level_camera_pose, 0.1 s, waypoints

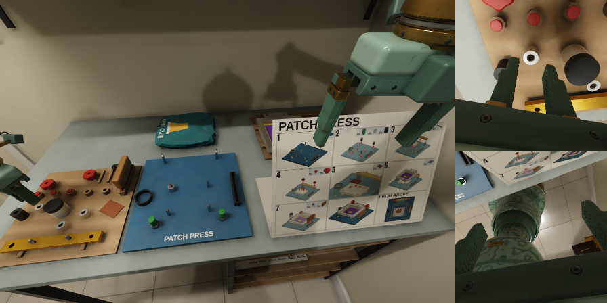R 192 165 196, 1 100 0, 100 -1 -1, 110. L -520 419 248, -1 100 0, 96 1 -27, 29. Base. Camera 490, 0 71 71, 100 0 0
R548541299501600500600499499110 L370605312499600500596501473029 B500500500

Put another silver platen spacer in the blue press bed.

R548541299500600500600500498110 L370611312499600500596501473029
